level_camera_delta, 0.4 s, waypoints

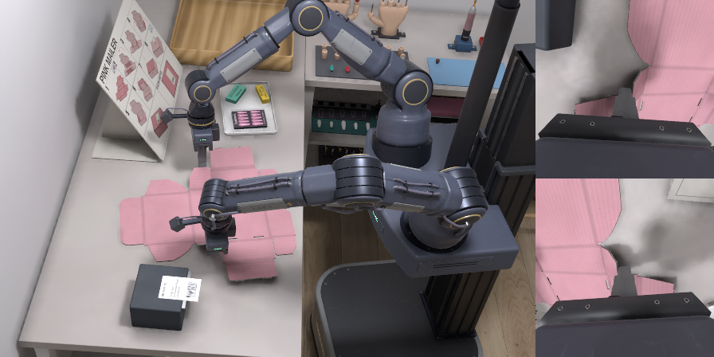R -97 1353 1397, 3 98 -22, -15 22 96, 0. L -53 1353 1119, -3 97 22, -15 -22 96, 0. Base. Camera 1393, 4 71 71, 100 -5 0

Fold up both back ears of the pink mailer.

R507496452470500495501 L493496548531501505500 B500500500
